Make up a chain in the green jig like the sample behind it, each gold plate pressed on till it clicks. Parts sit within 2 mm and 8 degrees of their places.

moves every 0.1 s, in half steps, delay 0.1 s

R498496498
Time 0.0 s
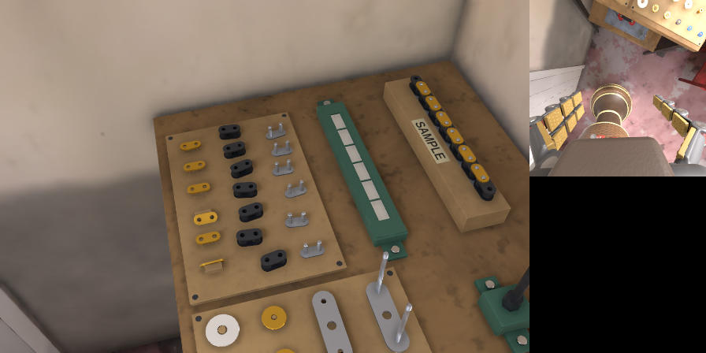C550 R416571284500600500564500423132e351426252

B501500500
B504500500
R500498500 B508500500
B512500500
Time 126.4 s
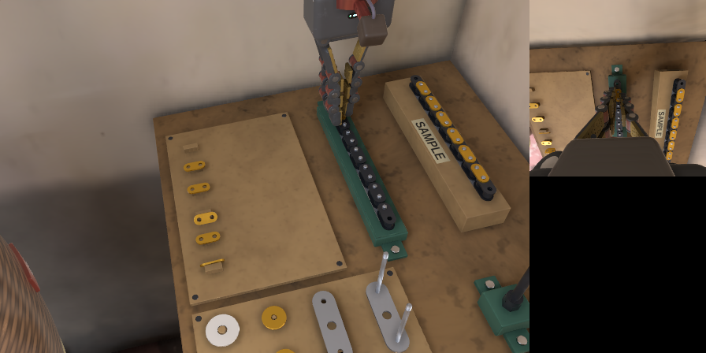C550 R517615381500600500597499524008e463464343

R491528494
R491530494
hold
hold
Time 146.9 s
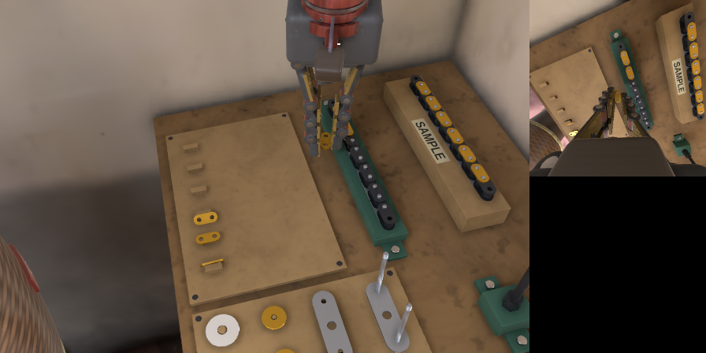C550 R517612364499600500600501510013e463459333

R531512507500470498500
R510512502500490498500
R498508500
hold
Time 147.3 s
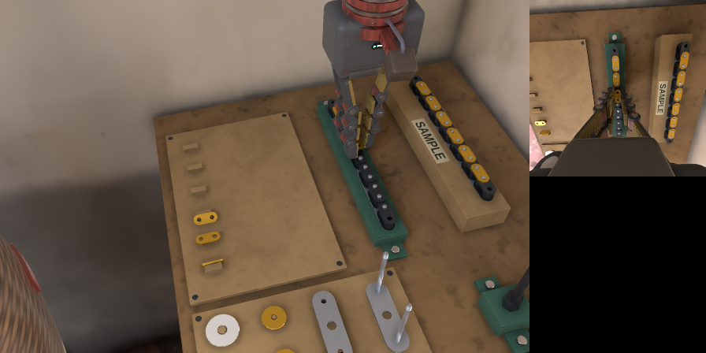C550 R522615365500600500597500524013e466462334

hold
hold
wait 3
R496494499
hold
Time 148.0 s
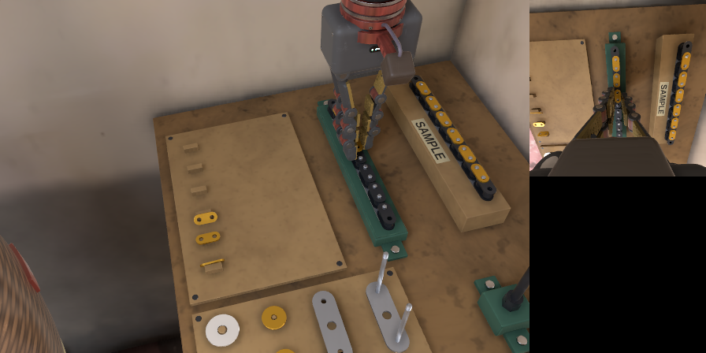C550 R521615366500600500597500524013e466462334

hold
hold
hold
R500500498
R500502498
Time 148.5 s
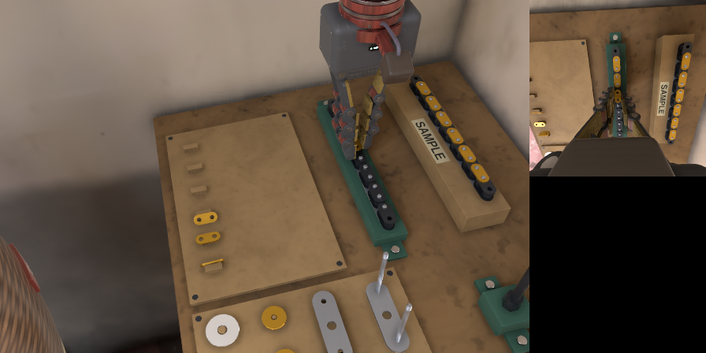C550 R521615366500600500597500524013e466462334

R498504500
R498502500
hold
R498502498
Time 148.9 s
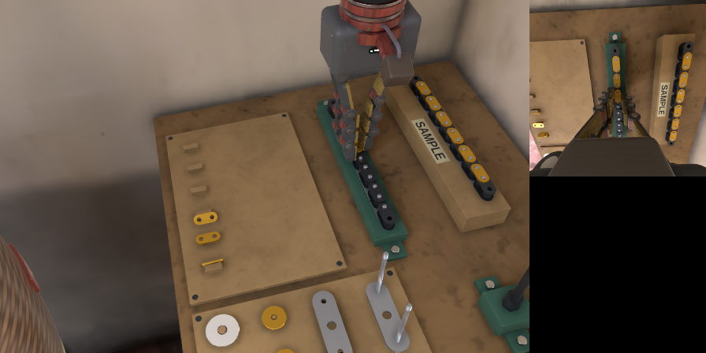C550 R521616366500600500597500524013e466463335

hold
hold
R498500498502500500510
R498500498502500500506
hold
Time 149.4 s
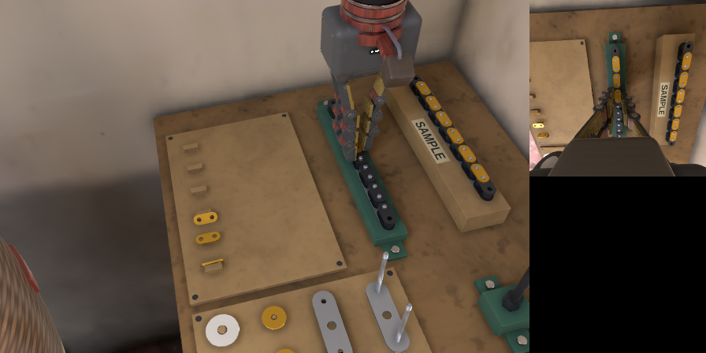C550 R521616366500600501597500523014e466463334

hold
hold
hold
R497496497
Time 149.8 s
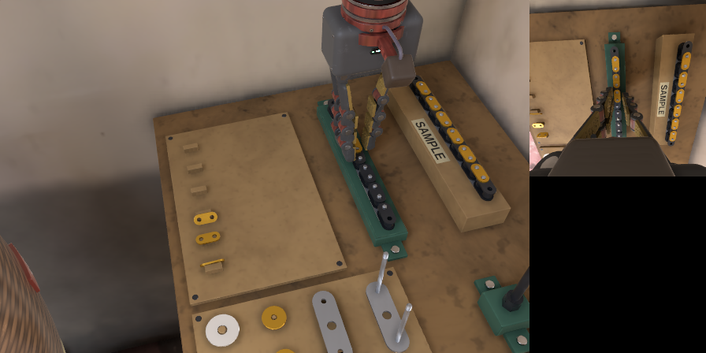C550 R521616366500600501597500523019e466463334

R496488499
R496484499500500500491
hold
R498494498
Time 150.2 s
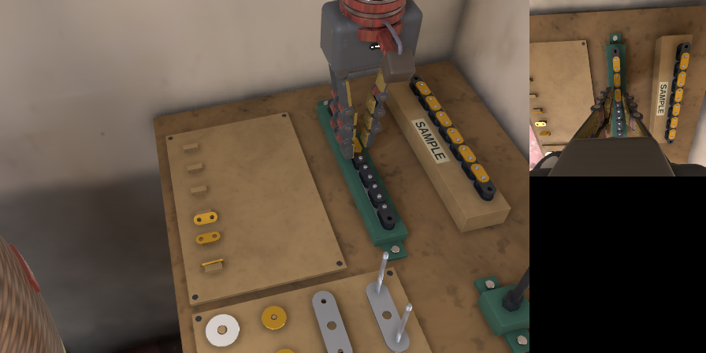C550 R521614366500600501597500523019e466461334

hold
hold
hold
R498498500
R498500500
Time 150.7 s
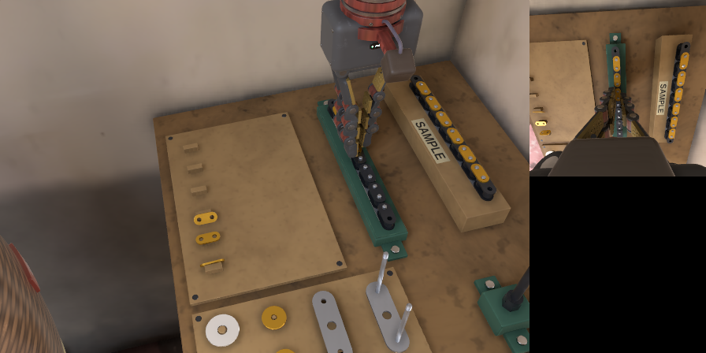C550 R521614366500600501597500523009e466461334

R498506500
R497514497
R493520494
R491524494
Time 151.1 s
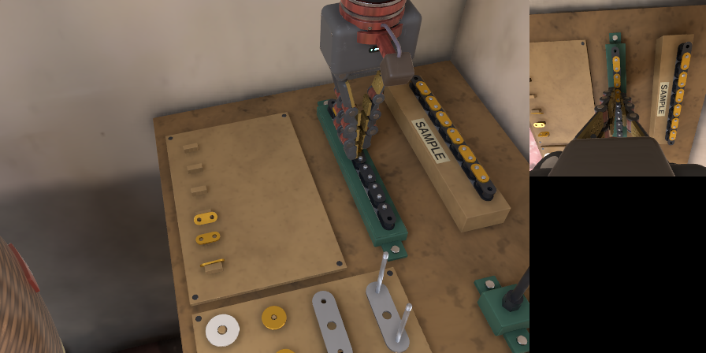C550 R521615366501600501597499523009e466462334

R489528494500500502497
R489530494498500502500
R489530494
hold
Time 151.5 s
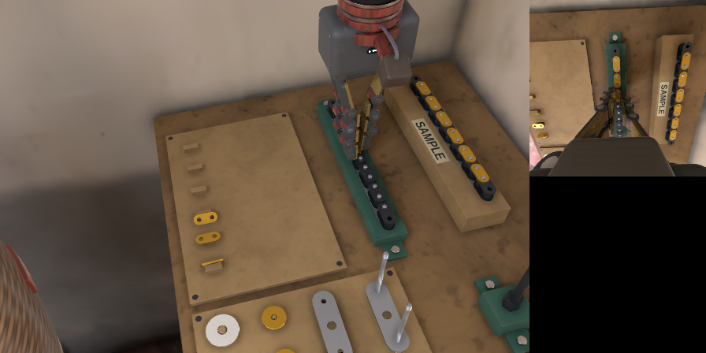C550 R521616366501600501597498524008e466463335

R491522494
R495508497500500502503
R498500498
hold
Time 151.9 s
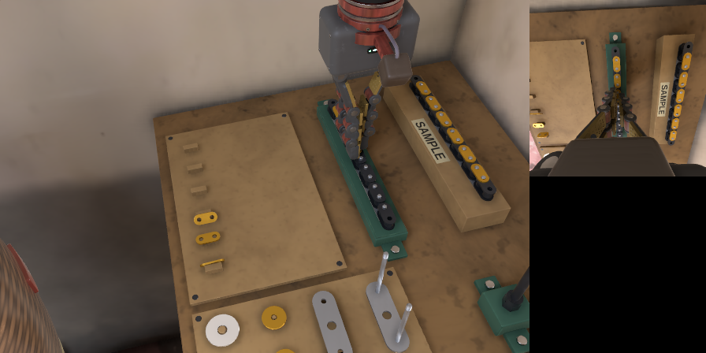C550 R521615366500600500597499524000e466462335

hold
R495502497
hold
hold
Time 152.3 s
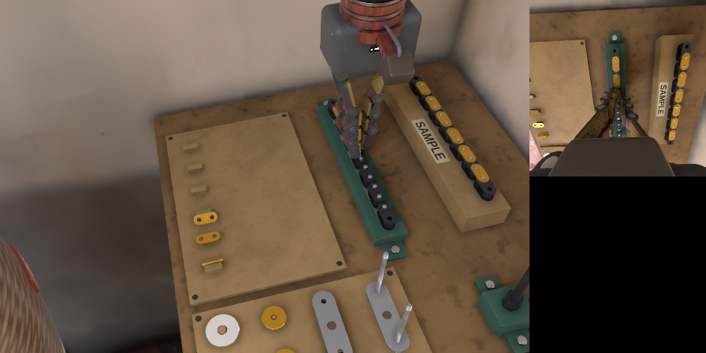C550 R521615366501600500597499524008e466462334

hold
R497488497
R493476494500504502515
R475472482500522500500
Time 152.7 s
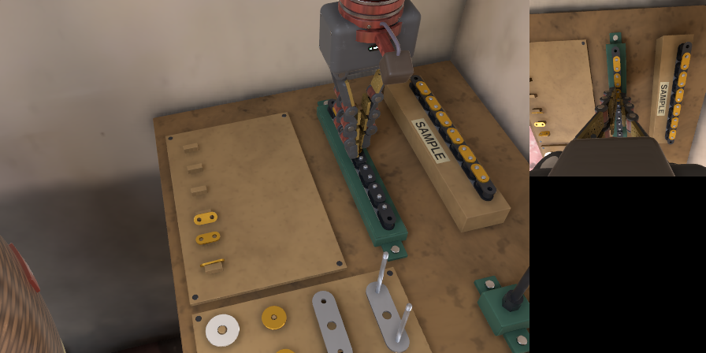C550 R521613365500600500597500523008e465461334

R453478469500542500500
R436484457500558500500
R430488454500568500500
R419494448500576500500
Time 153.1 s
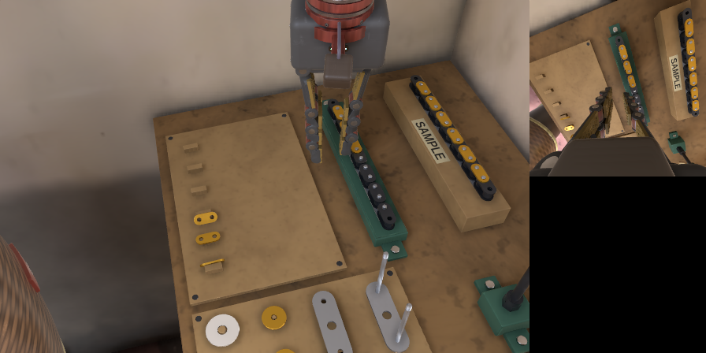C550 R506610356501600501597499475023e458453329

R414496443500582500500
R411500440500586502500
R411504440500586502500
R418510445500580502500
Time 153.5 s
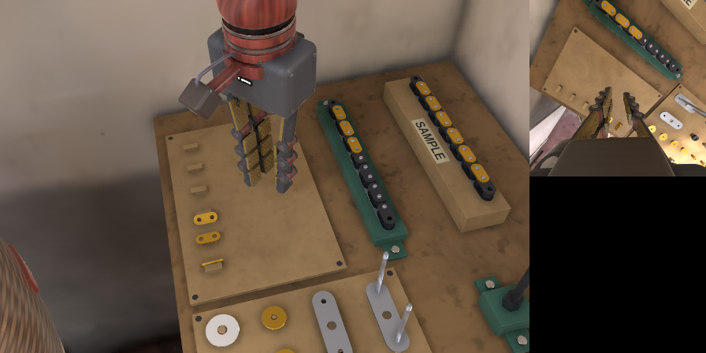C550 R490611345501600501569500428023e450447324

R427514451500572502500
R436516457500564502500
R446516464500552500500
R468516479500530500500
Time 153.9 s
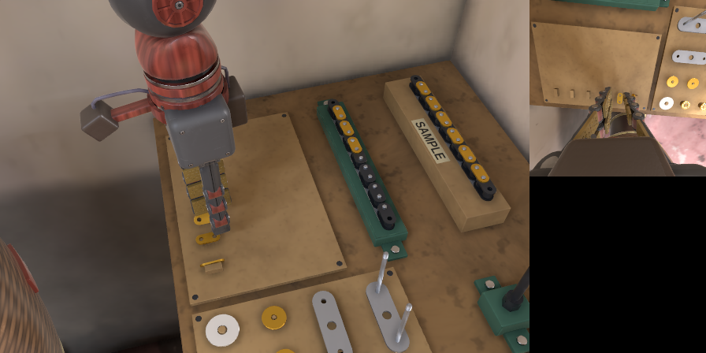C550 R476615335501600501528501404023e447446321

R490516492
hold
R500502500
hold
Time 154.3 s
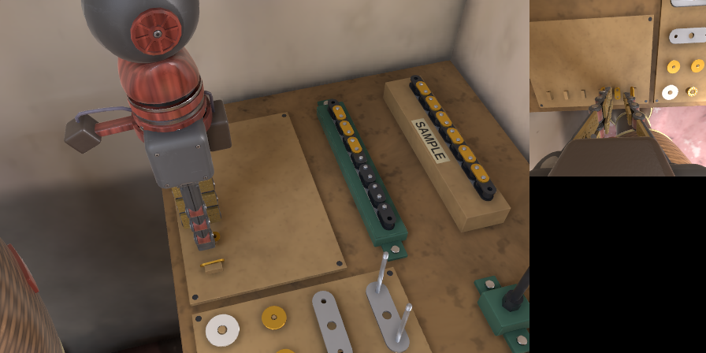C550 R475617335501600501523500403023e449448321

hold
R498506498500502500500
R498514498
R498514500
